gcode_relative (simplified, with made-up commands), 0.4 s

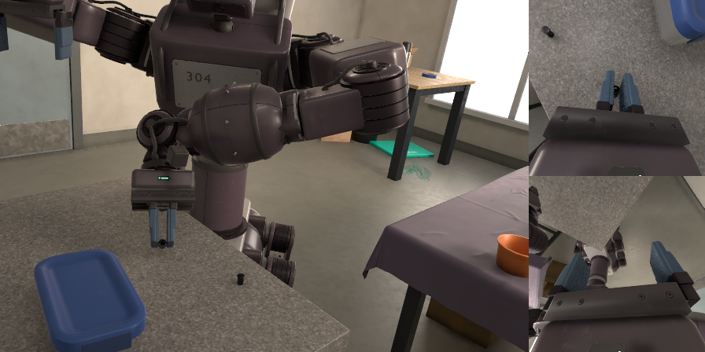R 537 -261 278, 0 0 -100, 0 -100 0, 94. L 670 -5 39, 68 19 -71, 26 -97 -1, 12. Camera 1300 146 411, -93 -1 -37, -6 99 11

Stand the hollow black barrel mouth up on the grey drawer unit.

T1 G91 G1 X0.0 Y0.1 Z0.0
T2 G91 G1 X-3.5 Y-1.5 Z-3.7 A4.7 B-17.1 C-12.4 S10.0
